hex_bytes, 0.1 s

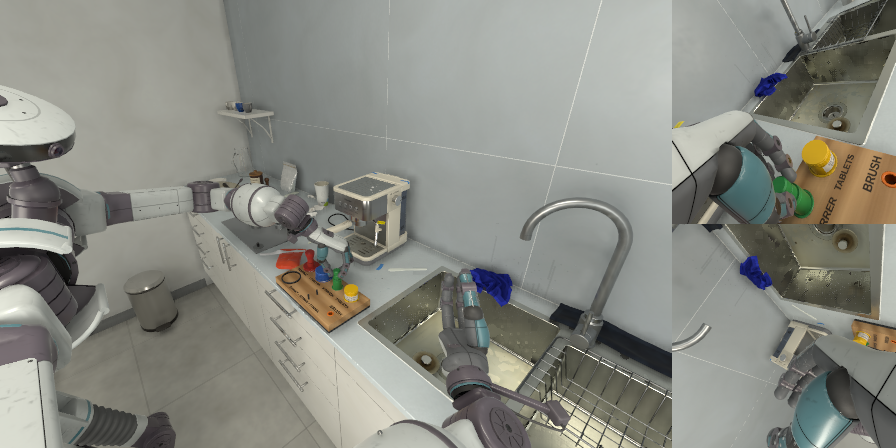R 216 370 464, 9 -70 70, 3 71 71, 36, tips 21 30 153, 34 86 155, 9 86 155. L -33 597 830, 2 100 1, -100 2 -7, 11, tips 21 -43 152, 34 -73 153, 5 -75 153. Base. Camera 696, -2 45 89, 100 5 0

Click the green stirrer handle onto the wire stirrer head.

800800800800800800B29800800800800800800800800800800800800800800800FFF800800800800800800800800800800800800
